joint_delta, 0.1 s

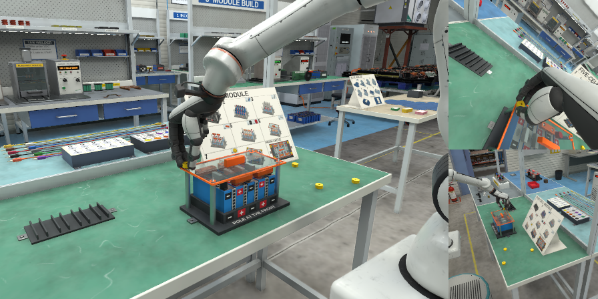R joints -24 9 110 -33 33 30, 622 222 148, 0 0 -100, 100 7 0, 12, tips 20 49 176, 34 82 177, 9 83 178, -14 61 80, -31 60 72. Torso joints 496. Base. Camera -107 625 438, 78 -56 -30, -58 -82 1

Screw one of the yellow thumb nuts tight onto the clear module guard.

R493502497466517547488t505538483i496482492m499480490r500500500l501500500 B500500500
